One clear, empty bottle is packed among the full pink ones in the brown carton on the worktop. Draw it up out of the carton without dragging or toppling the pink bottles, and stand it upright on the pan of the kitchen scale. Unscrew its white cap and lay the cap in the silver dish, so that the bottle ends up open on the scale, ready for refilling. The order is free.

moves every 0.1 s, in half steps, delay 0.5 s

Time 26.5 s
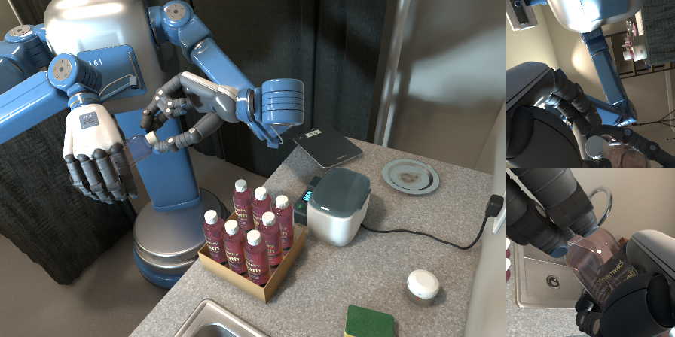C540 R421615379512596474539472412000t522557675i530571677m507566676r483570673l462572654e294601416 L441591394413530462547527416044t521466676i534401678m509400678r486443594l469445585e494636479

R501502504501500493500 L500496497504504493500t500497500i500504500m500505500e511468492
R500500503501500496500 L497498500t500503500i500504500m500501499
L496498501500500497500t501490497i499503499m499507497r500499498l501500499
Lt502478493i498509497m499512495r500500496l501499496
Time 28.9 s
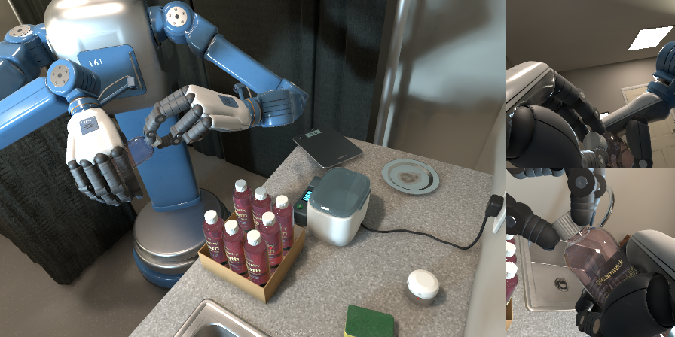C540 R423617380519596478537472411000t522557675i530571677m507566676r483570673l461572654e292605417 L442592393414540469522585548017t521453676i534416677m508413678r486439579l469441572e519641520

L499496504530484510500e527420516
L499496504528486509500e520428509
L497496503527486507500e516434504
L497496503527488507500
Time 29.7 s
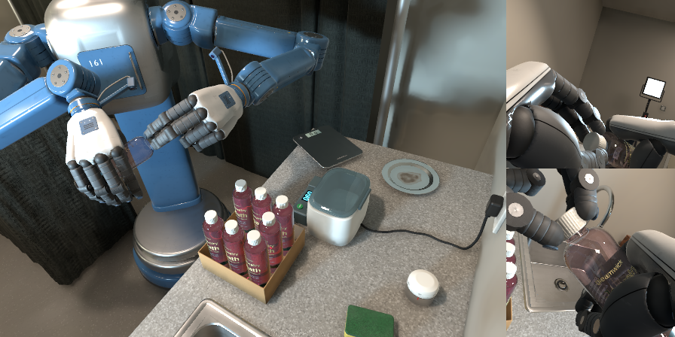C540 R423617380519596478537472411000t522557675i530571677m507566676r483570673l461572654e292606417 L442592393413538468488546588017t521453676i534416677m508413678r486439579l469441572e538605536

L497496503544480516500e499484482
Re501508501 L497494503547478516500
R496496501 L496494501551478517500
L497496500568472523500
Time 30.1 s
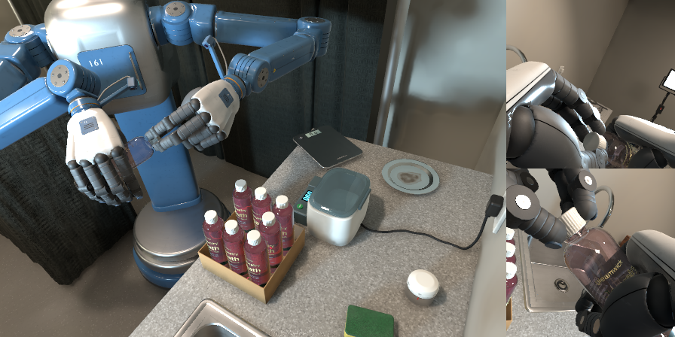C540 R423617380519596478537472411000t522557675i530571677m507566676r483570673l461572654e292606417 L442591394414539468478528593017t521453676i534416677m508413678r486439579l469441572e540595537

L497494500583464530500t503474491i497512496
L497494500593460532500e477466405
L496494501596460532500
L496494501597460533500
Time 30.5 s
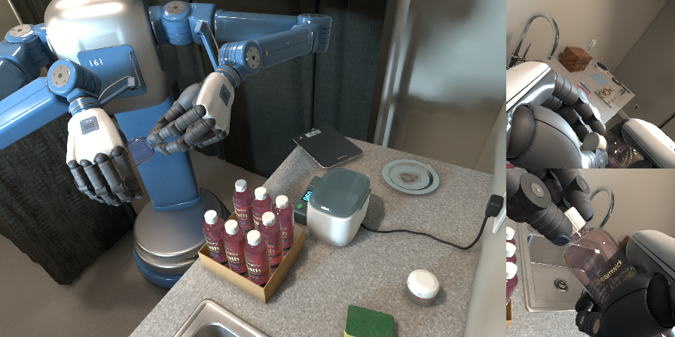C540 R423617380519596478537472411000t522557675i530571677m507566676r483570673l461572654e292606417 L442591394414538467465501594017t521453676i534416677m508413678r486439579l469441572e540592535

L496496501596460535500
L496496499592464533500e458470404
L497496500585468529500
L496496501569474524500
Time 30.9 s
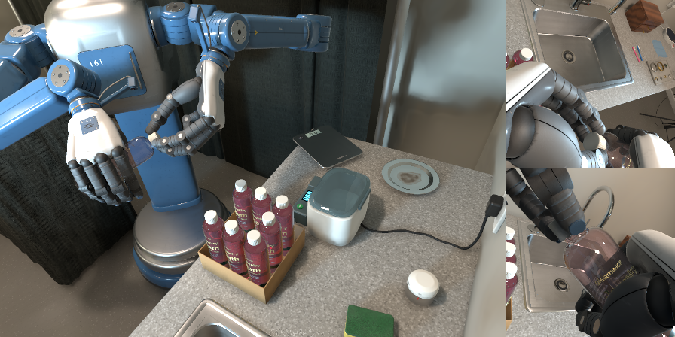C540 R423617380519596478537472411000t522557675i530571677m507566676r483570673l461572654e293606417 L442591393414537466450441563017t521453676i534416677m508413678r486439579l469441572e537588522

L496496501552480519500
L497494503528490511500
L501494504
L504494504
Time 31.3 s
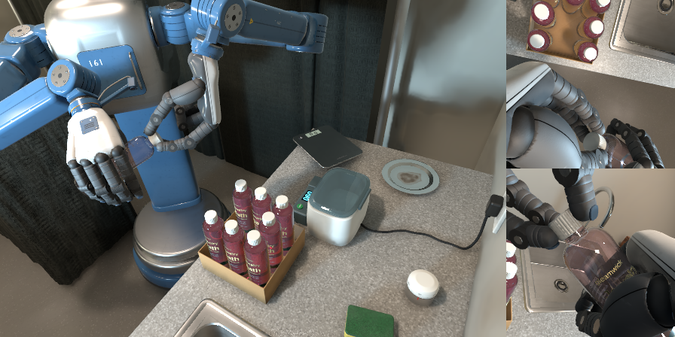C540 R423617380519596477537472412000t522557675i530571677m507566676r483570673l461572654e292606417 L442591393414538465462408494017t521453676i533415677m508413678r486439579l469441572e531581504

L504494504t502481494i498509497m500512495l500499500
Lt502483495i498508497m500511496
L497496503
hold
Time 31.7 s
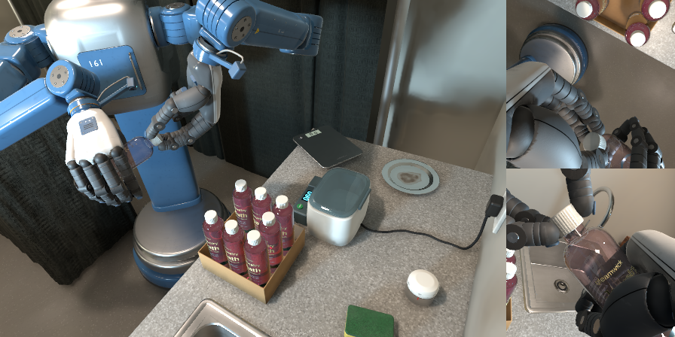C540 R423617380520595477537471412000t522557675i530571677m507566676r483570673l461572654e292606417 L443591393414539467478414454017t521453676i533415677m508413678r486439579l469441572e526579496

hold
hold
hold
hold
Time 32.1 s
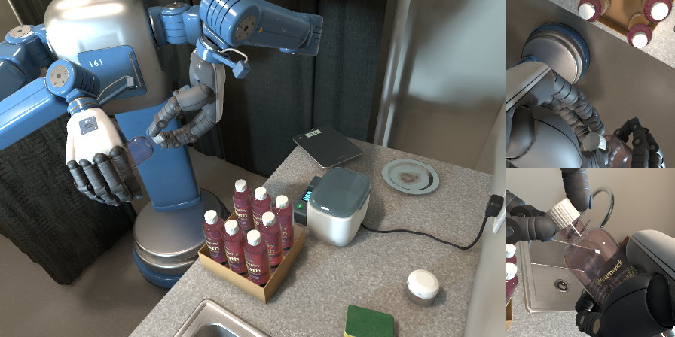C540 R423617380520595478537472411000t522557675i530571677m507566676r483570673l461572654e292606417 L444590394414539467479414454018t521453676i533415677m508413678r486439579l469440572e526579496

R497498503
hold
L496498504
hold
L499496504
L514488509
L532482516
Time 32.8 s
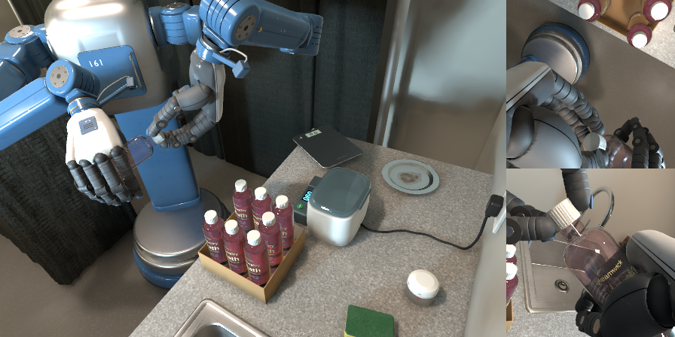C540 R423617380520595478537472411000t522557675i530571677m507566676r483570673l461572654e292606417 L444590394414539467479414454018t521453676i533415677m508413678r486439579l469440572e526579496

L558476522499500499500
L576480523499502496500
R497496503 L597496516493504490500
L610516503487508484500t501479493i499510497m500512495e514496528
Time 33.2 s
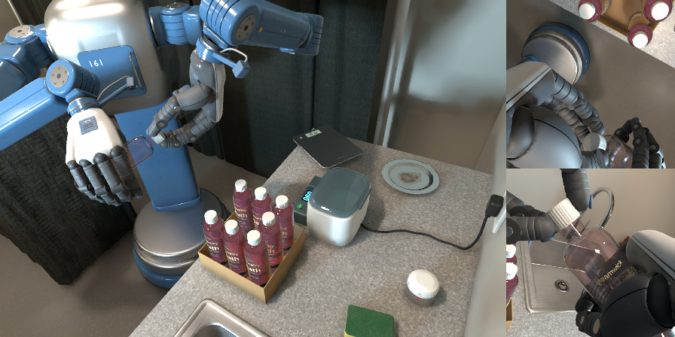C540 R423617380520595478537472411000t522557675i530571677m507566676r483570673l461572654e292606417 L444590394414539467479414454018t521453676i533415677m508413678r486439579l469440572e526579497

Rt502517494m500496498l499498500 L617532496480514477500t501476492i498511496m500514494
L617538494473518470500t502473491i498512496m500515493
L616540495469522463500
Rl501497499 L615536494465526459500t503474491
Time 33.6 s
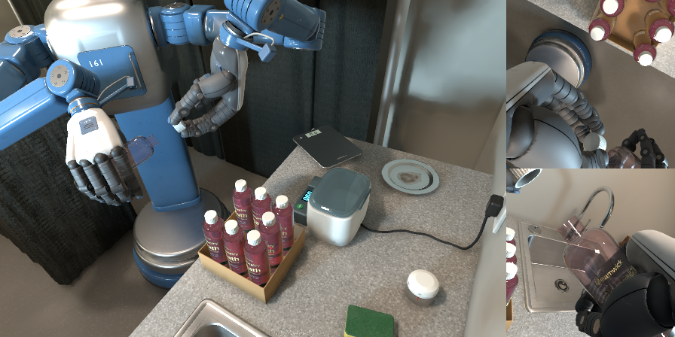C540 R423617381520595478537472411000t522557675i530571677m507566676r483570673l461572654e292606417 L458586398414540468477414455018t521453676i533415677m508413678r486439579l469440572e529578502

R506494503 L615534494465528456500
R514492500500500497500 L612536494465530456500e515504538
R523490497501500496500 L613536492468532456500e514504540
R525488494503500492500 L613536492469536457500e510508538
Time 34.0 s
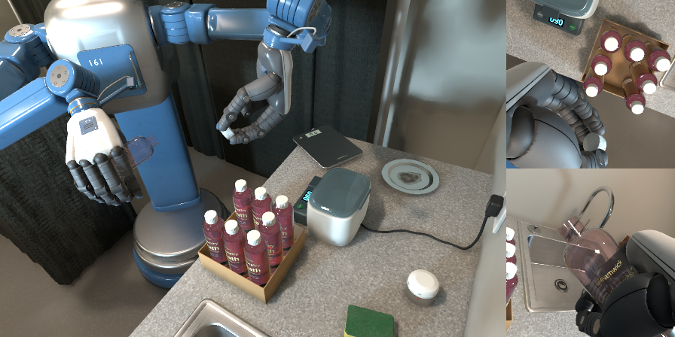C540 R423617380519596478537472411000t522557675i530571677m506565676r483570673l460572654e292606417 L483594397418549470458413473017t521453676i533416677m509413678r486439579l469440572e533578510

R531486495504498487500 L612538494471538459500e510512535
R533486493507498482500 L612538496471538459500
R533486493510498476500 L610540501472540460500
R531488492510496473500 L610540506473542462500
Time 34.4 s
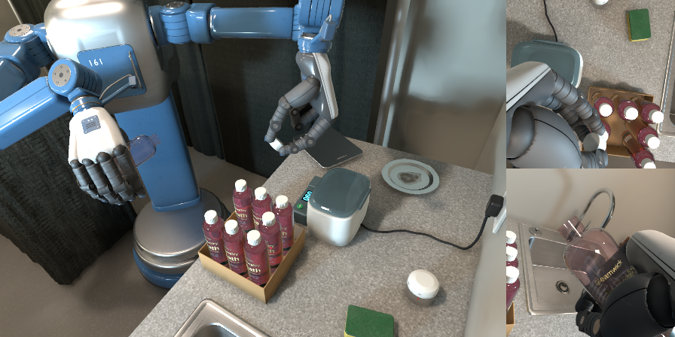C540 R425617380521595478536472411000t522557675i530571677m506565676r483570673l460571654e293606417 L509603395428564475432427507017t521453676i533416677m509413678r486439579l469440572e537579519

R531488492512496469500e507546513 L609544513478544463500
R534488492512496466500l502497499e510552516 L607546520478546463500
R537490492512496466500 L604548529480546463500
R538490490512496466500 L600548539483548466500
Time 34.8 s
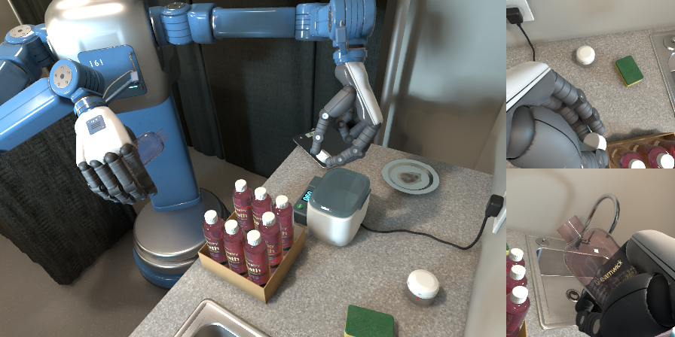C540 R433614379530594483535472410000t522557675i530571677m506565676r483570673l460571654e297607417 L534612394441578480423452542017t521453676i533416677m509413678r486439579l469440572e539581527

R538488490514496466500 L593550549486548469500
R535490490514496466500 L587550557489548469500
R534490492513496468500 L579550566490550470500
R535490493513496468500 L572550575493552470500
